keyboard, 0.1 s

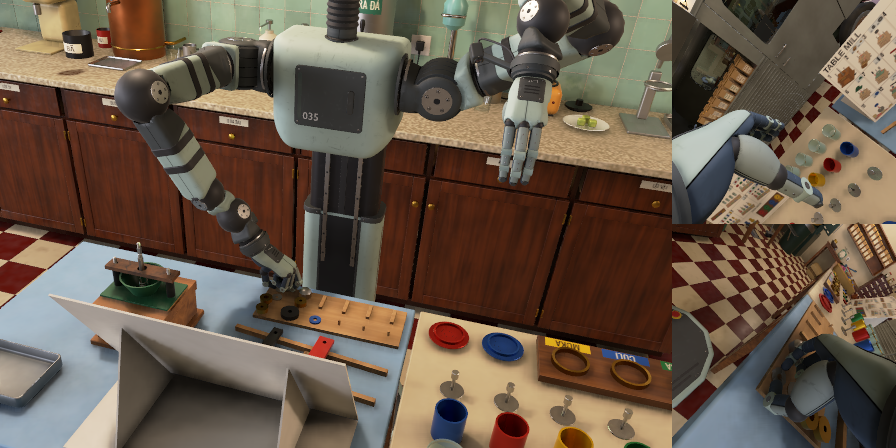R -75 770 1017, 0 100 1, 97 0 -26, 10, tips 14 23 91, 15 53 91, 6 38 52, -8 36 47. L 262 331 762, 0 100 0, 25 0 97, 81, tips 13 10 103, 18 -89 104, 3 -89 105, -11 -90 102. Base. Camera 776, 3 51 86, 100 -6 0

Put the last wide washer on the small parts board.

R> x3 thumb 0 -2 1 index -1 2 2
